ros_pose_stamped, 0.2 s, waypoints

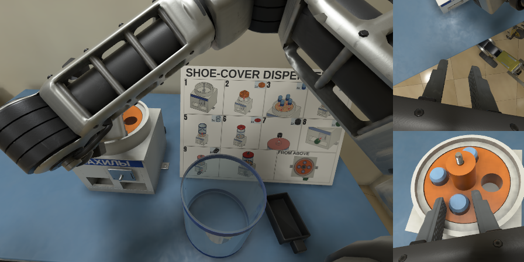R 446 59 197, 76 -5 -65, -6 -100 1, 36. L 340 218 332, 8 -15 -98, -89 -46 0, 30. Base. Head -20 44. Camera 117 -28 457, 67 -25 -70, -34 -94 0
right_pose: {position: {x: 0.4456, y: 0.0589, z: 0.1970}, orientation: {x: 0.907, y: -0.028, z: 0.421, w: 0.017}}
right_gripper: {position: 0.0360}
left_pose: {position: {x: 0.3401, y: 0.2175, z: 0.3321}, orientation: {x: 0.850, y: -0.520, z: 0.075, w: 0.045}}
left_gripper: {position: 0.0302}
base: {forward: 0.0000, left: 0.0000, turn_left: 0.000}
head: {pan: -0.350, tilt: 0.769}

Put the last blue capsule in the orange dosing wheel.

right_pose: {position: {x: 0.4456, y: 0.0588, z: 0.2060}, orientation: {x: 0.907, y: -0.024, z: 0.421, w: 0.015}}
